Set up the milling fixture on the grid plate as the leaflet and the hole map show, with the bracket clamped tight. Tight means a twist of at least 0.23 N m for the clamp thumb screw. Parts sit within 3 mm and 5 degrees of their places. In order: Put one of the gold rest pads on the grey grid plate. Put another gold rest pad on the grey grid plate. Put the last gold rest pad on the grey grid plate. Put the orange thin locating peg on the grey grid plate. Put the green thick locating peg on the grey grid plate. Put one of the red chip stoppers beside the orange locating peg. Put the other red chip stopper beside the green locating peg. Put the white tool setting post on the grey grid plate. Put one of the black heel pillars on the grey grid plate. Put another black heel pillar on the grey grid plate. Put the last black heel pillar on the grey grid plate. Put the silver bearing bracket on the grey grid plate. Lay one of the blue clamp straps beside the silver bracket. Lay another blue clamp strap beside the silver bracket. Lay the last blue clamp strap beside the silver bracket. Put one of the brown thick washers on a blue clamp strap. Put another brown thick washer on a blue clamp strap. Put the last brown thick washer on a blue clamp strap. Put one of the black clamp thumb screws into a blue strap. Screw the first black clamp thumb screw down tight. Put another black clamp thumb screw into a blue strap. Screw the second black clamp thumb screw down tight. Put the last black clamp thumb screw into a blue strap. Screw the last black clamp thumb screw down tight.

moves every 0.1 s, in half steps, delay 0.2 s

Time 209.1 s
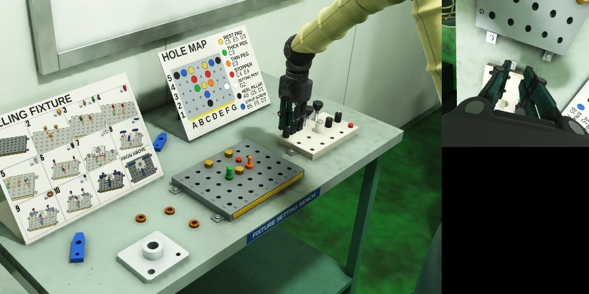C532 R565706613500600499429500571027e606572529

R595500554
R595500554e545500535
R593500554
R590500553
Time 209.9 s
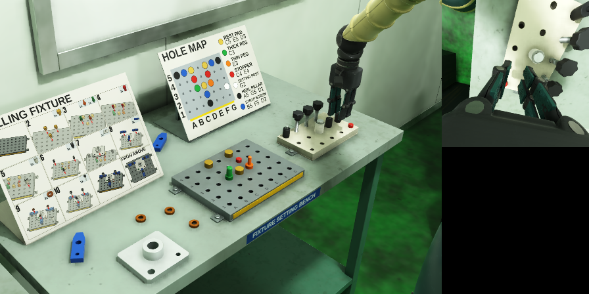C532 R606707637499600499429500571027e628573547

R527538515
R512540505
R500528500
R497512497
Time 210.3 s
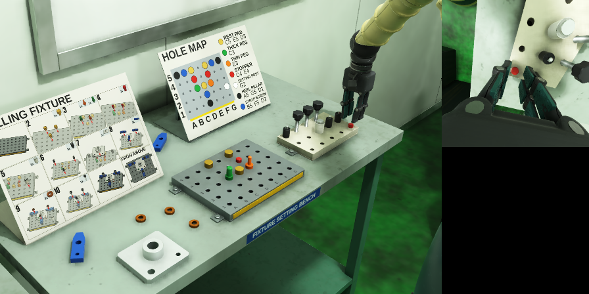C532 R613713642500600499429500570027e628576552

hold
hold
hold
hold
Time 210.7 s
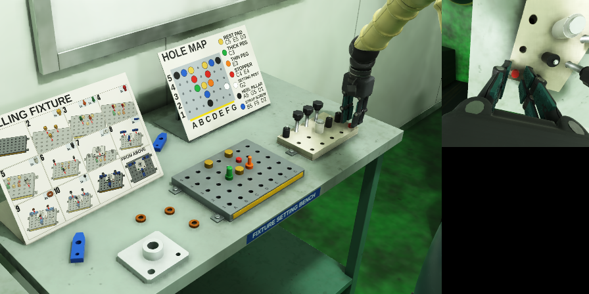C532 R613716641500600500429500571027e628577554

R500514500
R502526499500500500473
R502520499
R499506498
hold
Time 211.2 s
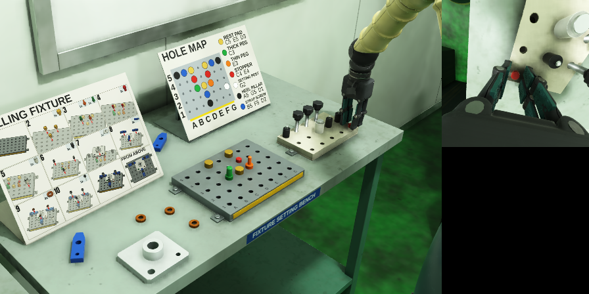C532 R613720642500600499429501571017e628579556

hold
hold
R499478498
R497456497e494484473
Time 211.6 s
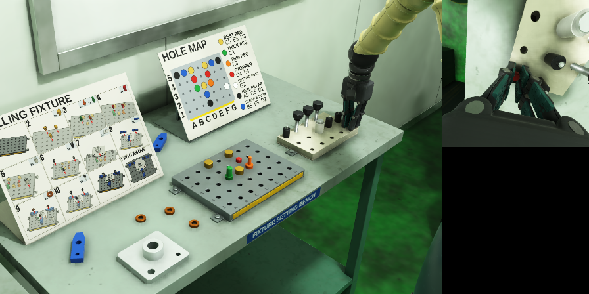C532 R613720642500600500429500571012e628579556

R489436491e490478459
R474432483e489474453
R451446468
R428464454
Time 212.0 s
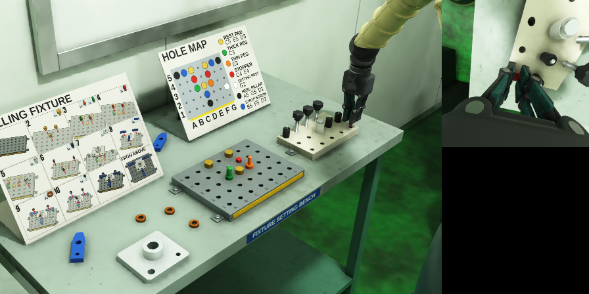C532 R611710640500600500429500571012e626574548

R414480446
R411490443500500500500e449492452
R410498441
R408500441
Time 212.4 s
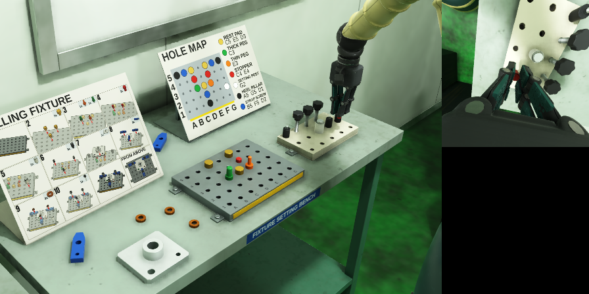C532 R598703632501600500429500571012e620572540

R408500441
R410498441e452502456
R410498441e449504454
R408500441e454506457
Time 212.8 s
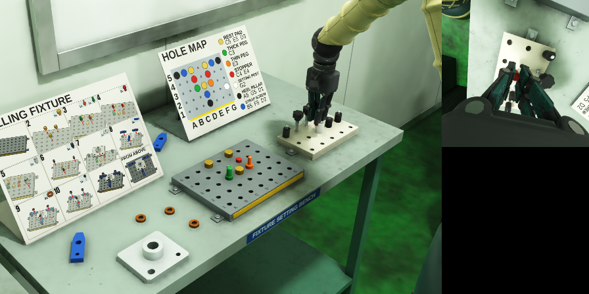C532 R579703620501600500429500571012e610571530

R409500443e457506458
R411500443e457508460
R410498441e459508458
R410498441e459510458
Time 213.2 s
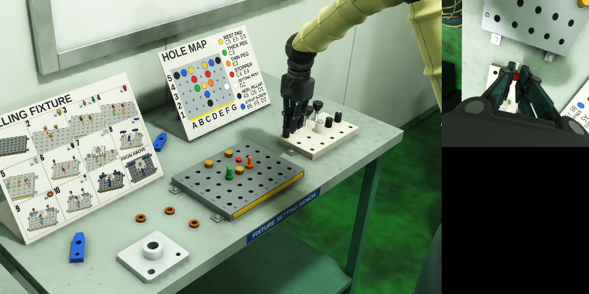C532 R557703605501600500429500571012e596573517

R411498443e459514460
R409500443e459516460
R409500443e460516462
R409500443e460518462
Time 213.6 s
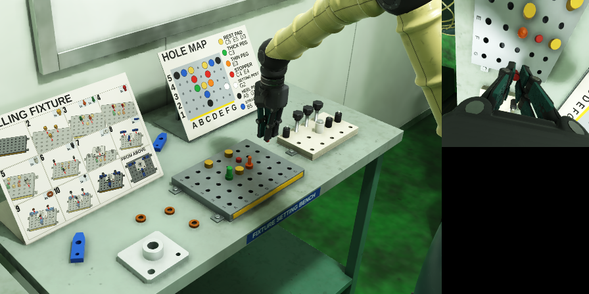C532 R540703594501600500429500571012e589575510

R411504443e460520464
R415508443e460522468
R428522452e462524478
R444532466e466524489
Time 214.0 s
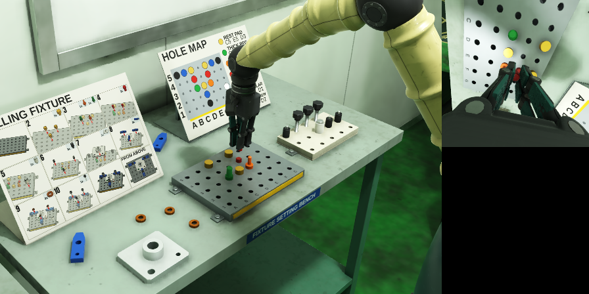C532 R521704582501600500429500571012e580579501

R470542482e474520503
R490540495e482514511
R501530498
R500514500
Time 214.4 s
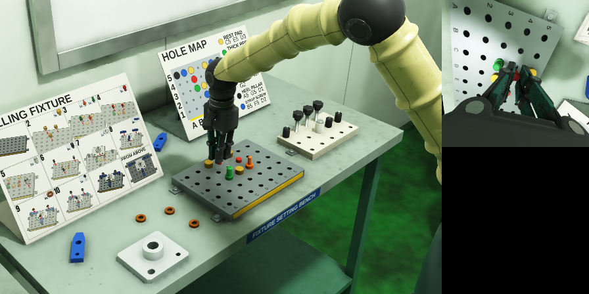C532 R508711574501600500429501571012e571585498

hold
R502500499
hold
hold
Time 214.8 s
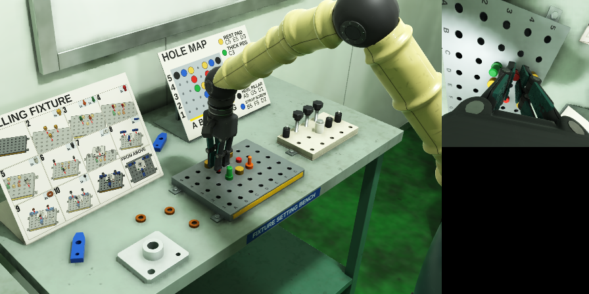C532 R508715573500600500429500571012e571585499

hold
R500500500
R500504500
R500506500
R500508500
R500508500
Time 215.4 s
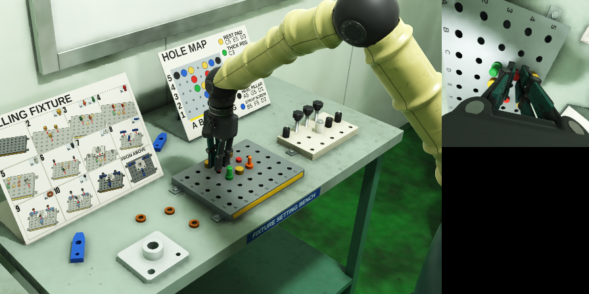C532 R509715574500600500429500571012e570586499

R502510499
R502510499
R500510500
R500510500
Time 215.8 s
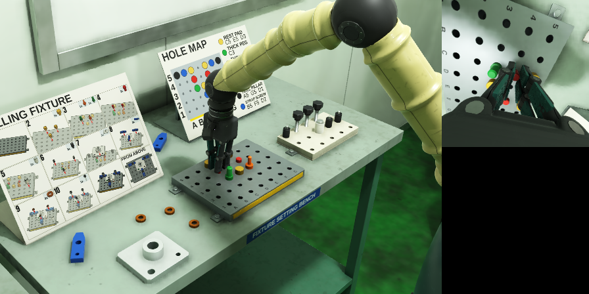C532 R509717574500600500429500571012e570586500

R500510500
R500508500
R502508499
R502506499
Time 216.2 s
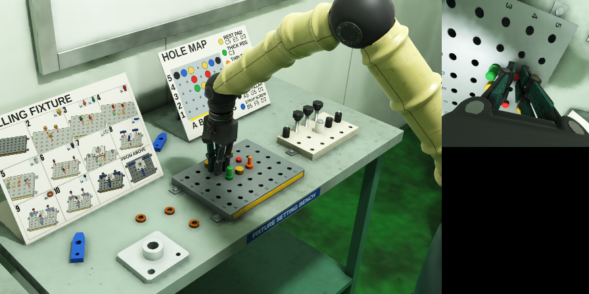C532 R509719574500600500429500571012e569587501

R500504500
hold
hold
R500504500500500500514
R500502500500500500508
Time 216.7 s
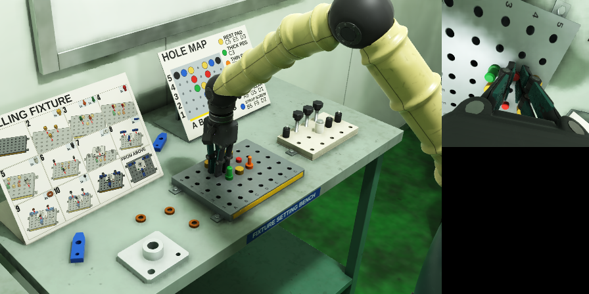C532 R509720574500600500429500571012e569587501

R500500500
hold
R500496500
R500488500
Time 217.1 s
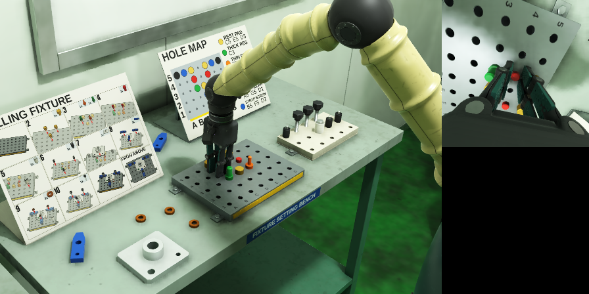C532 R509720574500600500429500571020e569587502

R499464498e510488483
R502440499500502500500e517482474
R507428504500508500500e524478474
R518432513500516500500e525480480
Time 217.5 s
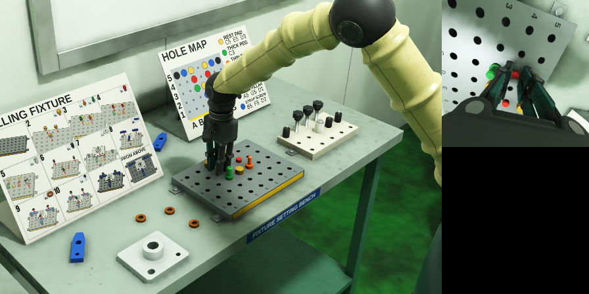C532 R509717574500600500429500571020e570586500

R542448531500526500500e522482491
R564464550500534500517e521484502
R577482559500536500500e517488514
R582494562499538498500e512494521
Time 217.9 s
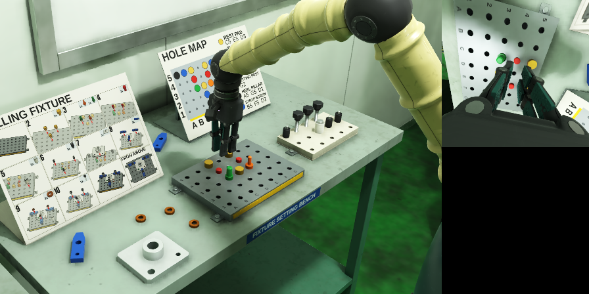C532 R513703577500600500438500579020e575581496

R582498562499538498500e511496524
R584498561500538500500e509498524
R584498561500538500500e508498527
R585498563502538499500e506500529
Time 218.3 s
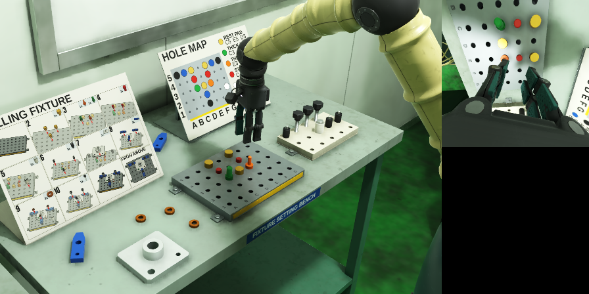C532 R530700590500600500462500593037e579579500

R585500563501538498500e505502532
R582500562499538498500e504506534
R582498562499538498500e504506536
R582498562502538499500e505506538
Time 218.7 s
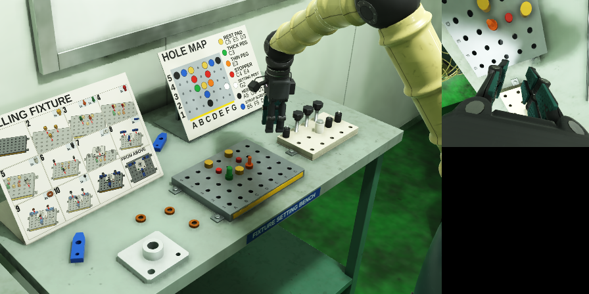C532 R549700604500600500490500600037e581579507

R582498562502538499500e503508541
R584500561501538498500e505512544
R582502562499538498500e505512546
R582506560500538500500e504514551
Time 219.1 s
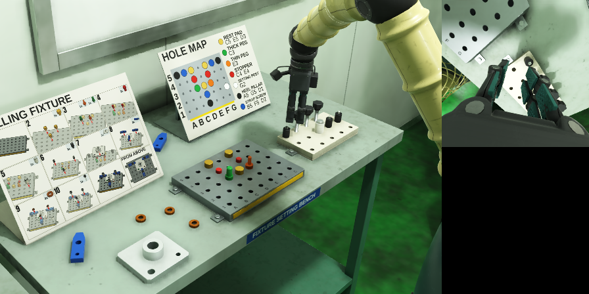C532 R569700619500600500522500597037e583581518

R569512551502532499500
R550522537501524498500
R526532519501514498500
R508538506
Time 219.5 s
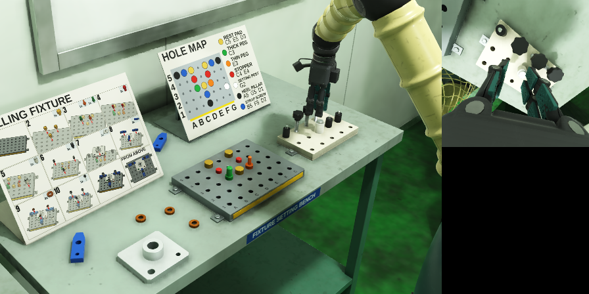C532 R584702631500600499546501589037e584584529

R499528498
R499512498
R499502498
hold
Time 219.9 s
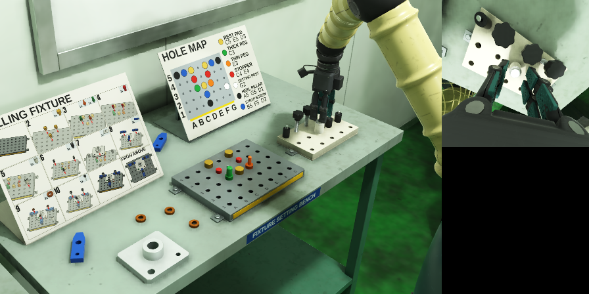C532 R586708633501600500550500587037e583585532

hold
R499518498e493508506
R499536498e492514515
R500540500e495514518
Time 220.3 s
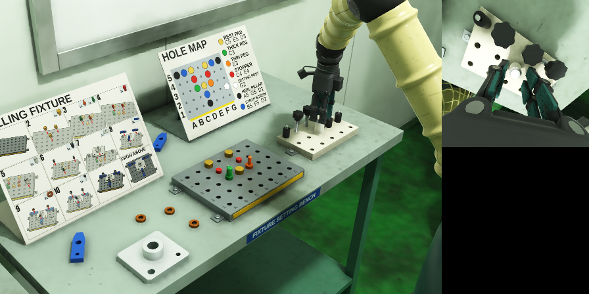C532 R586710633501600500550500587037e583586532

R500530500e496510516
R501514498e498504507
Re501500502
R499500498
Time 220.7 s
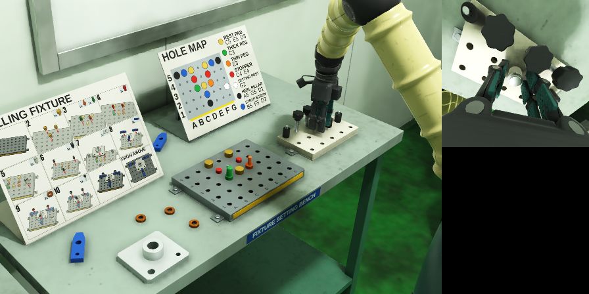C532 R586717633501600500550500587037e582588536

R499500498501500502463
hold
R500498500
hold
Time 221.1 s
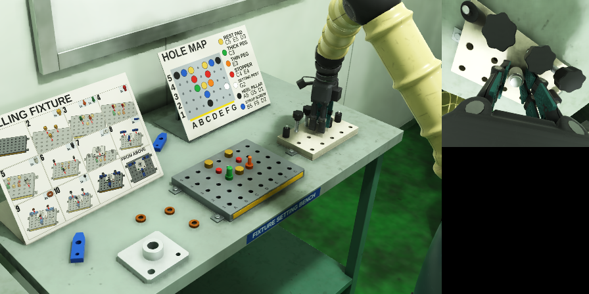C532 R586717633500600500550500587025e583588536

hold
hold
R500478500
R500454500
R499434498e501484468
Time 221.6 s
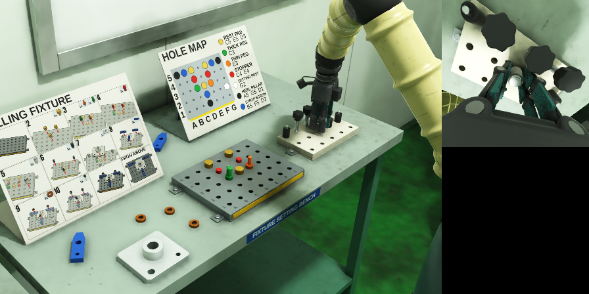C532 R586717633500600500550500587025e583587535

R496430495
R487442483500490500500
R477462471499478498500
R466482456499470498500
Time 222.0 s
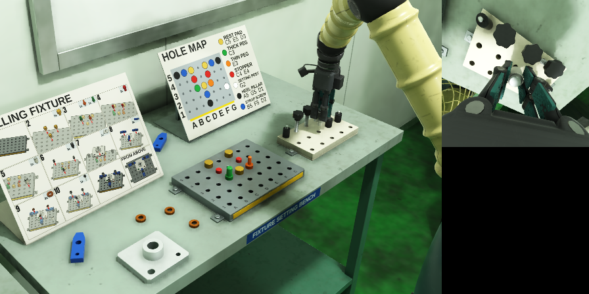C532 R586705633500600500550500587025e583585530

R457490446500466500500e506480457
R454494441500464500500e506480457
R454496441500464500500e509482460
R456498442498464501500e510484462
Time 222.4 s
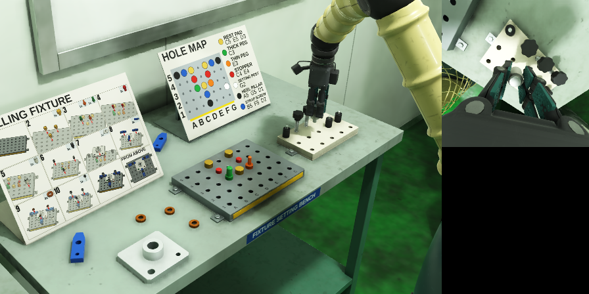C532 R579700624501600500531500595025e585580521

R456498442498464501500
R454498442500464500500
R454500442500464500500
R454500442499464502500e511486468
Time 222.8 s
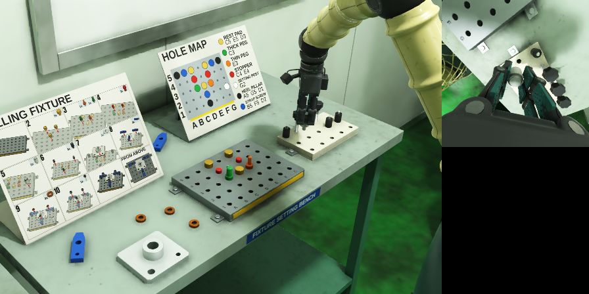C532 R570700612501600500504500600025e587576512

R456500440498464501500e510488468
R454502441500464500500e511490472
R455508444500464500500e510492478
R461520451498466501500e505496490
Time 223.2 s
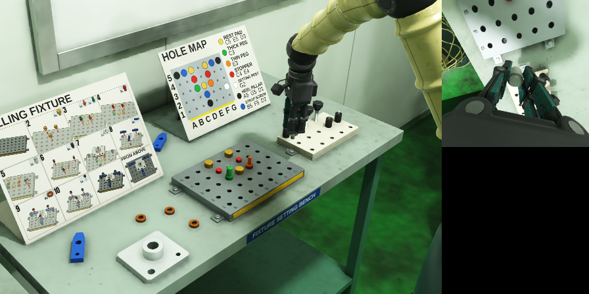C532 R560701599501600500477500597025e589574505

R469530459498470501500
R483536476501482502500
R493538492501492502500
R500526500
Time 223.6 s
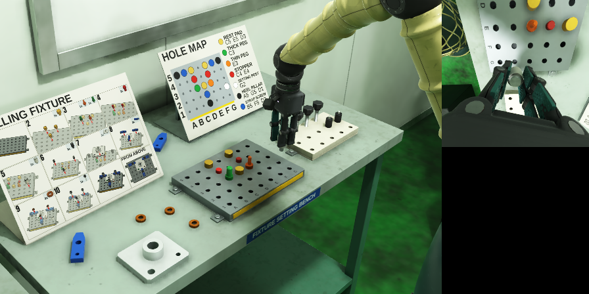C532 R551706588501600500452500588025e590573503

R501514502
R499502498500500500500
hold
R500498500
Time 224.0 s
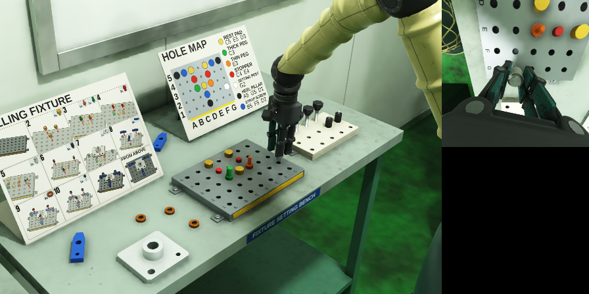C532 R551711588500600500450500587025e589574506

hold
hold
hold
hold
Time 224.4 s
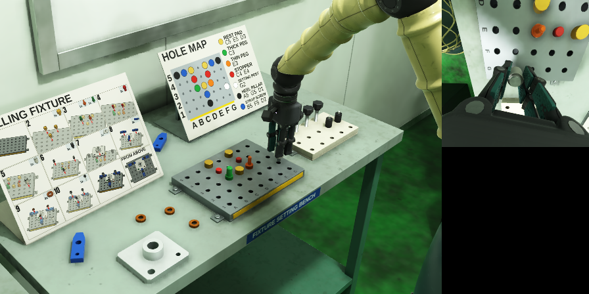C532 R551711588500600500450500587025e589574506

R502502499
R502504499
R502506499
R501506498
R499508498
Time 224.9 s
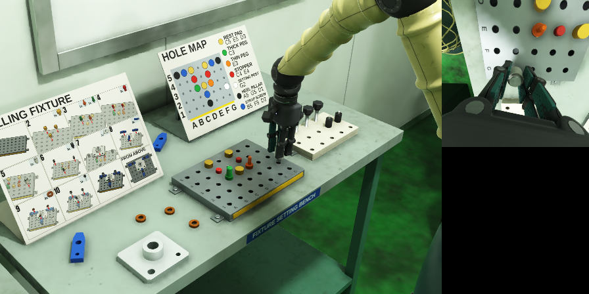C532 R551712588500600500450500587025e589574507

R500508500
R500510500
R501510502
R502506499
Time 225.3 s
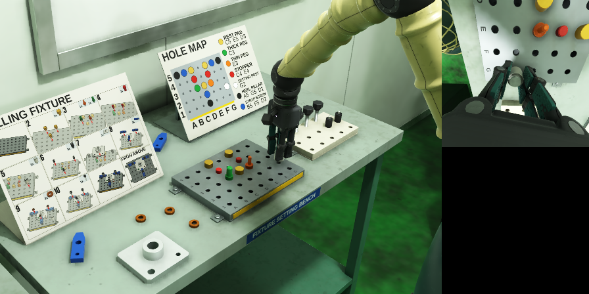C532 R551715587500600500450500587025e589575508

R502506499
R502508499e489506499
R500508500
R500504500
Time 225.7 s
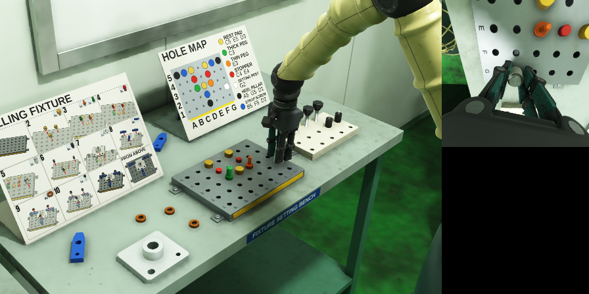C532 R551716587500600500450500587025e588575509

hold
hold
R502502499502500499514
R502500499502500499509
hold
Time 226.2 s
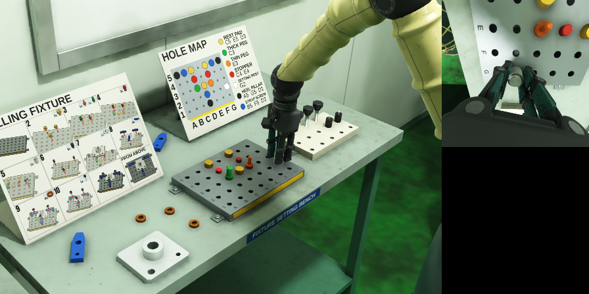C532 R551717587500600500450500587025e587575509

R500498500
R500494500
R500488500
R500472500
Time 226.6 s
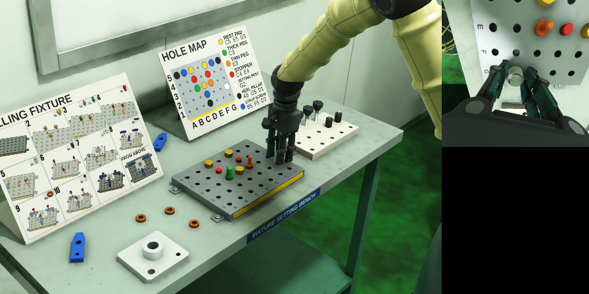C532 R551717588500600500450500587034e587575508

R501456504
R507454525
R513460551e512498521
R519472580e508506548
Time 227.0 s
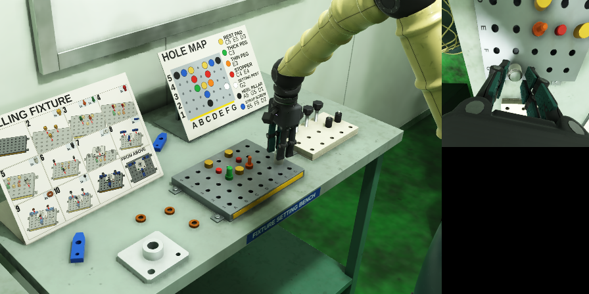C532 R552710588500600501450500587034e590573506

R523478600498500501496e509512566
R527482607e510516576
R528488604e509518574
R523498587502500499500
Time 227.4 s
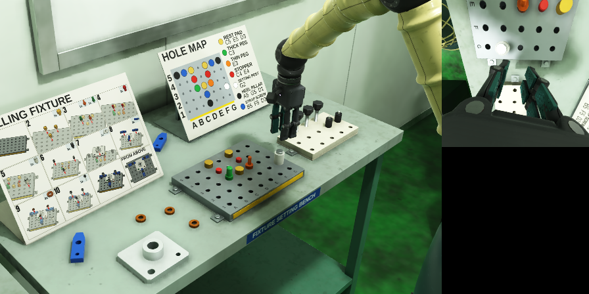C532 R556704607500600499450501587030e593575519

R517510566
R509526537
R501534512
R499526498
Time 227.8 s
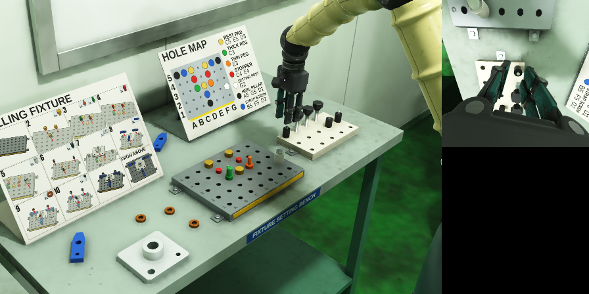C532 R560704623500600499450501587030e594578529

R499510496
hold
R499500498
hold
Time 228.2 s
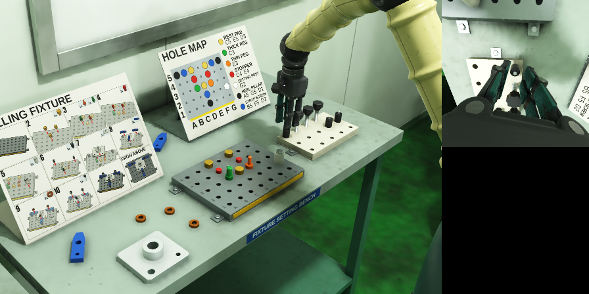C532 R560709625500600500450500587030e593580533

hold
R502518499
R501536498
R500540500e485516515
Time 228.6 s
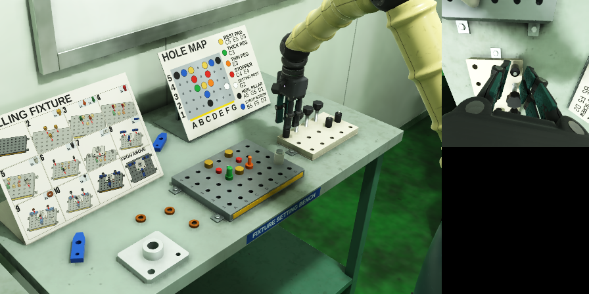C532 R560709624500600500450500587030e593580533

R500530500
R499514498
hold
hold
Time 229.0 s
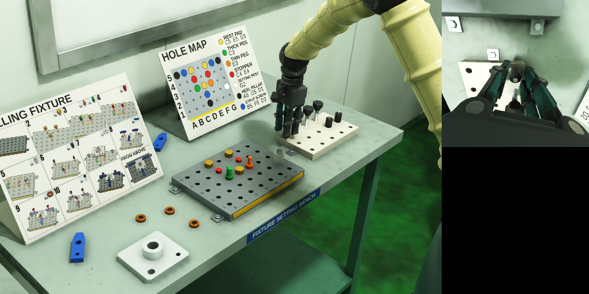C532 R560717624500600500450500587030e590583536

R500500500500500500470
hold
hold
hold
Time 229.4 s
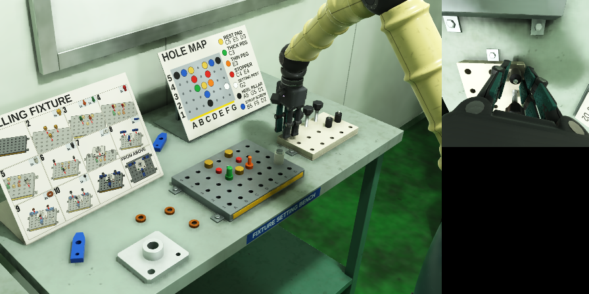C532 R560717624500600500450500587019e590583536

hold
hold
R499478498
R497460497
R487454491500508500500
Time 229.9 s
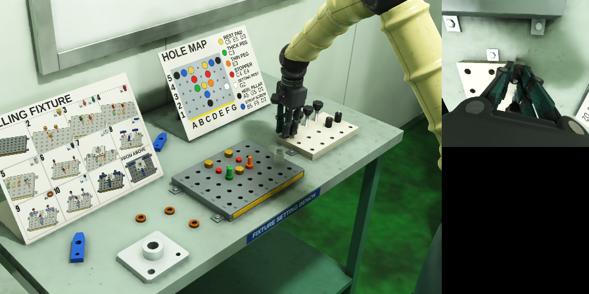C532 R560716624500600500450500587018e591583536

R472460483500516500500
R449470475500526500500
R434478467500532500500e443514446
R436484466500530500500
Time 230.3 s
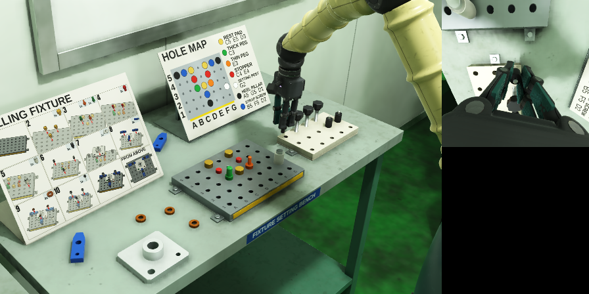C532 R556708622500600500458500591018e590581531

R444488471500526500500
R441494469500528500500
R434496465498532501500
R434502467500530500500e451526460
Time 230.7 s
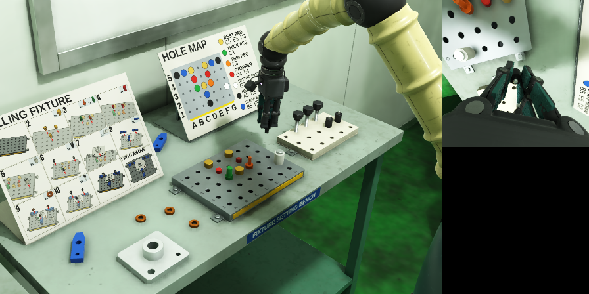C532 R543705615500600500479500598018e579584520

R449512473500524500500e456526469
R473526485500514500500e472520489
R490532495499506502500e487514506
R500524500e494508508
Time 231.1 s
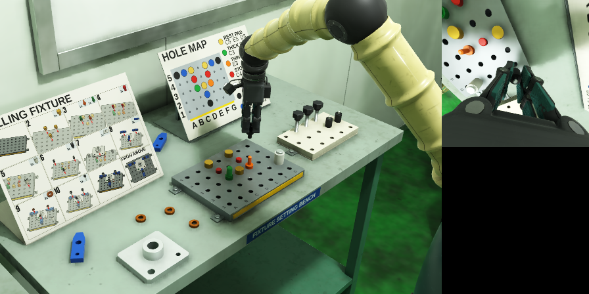C532 R530707609501600500499500600018e569589512

R500510500500500500500e497504505
R499502498
hold
hold
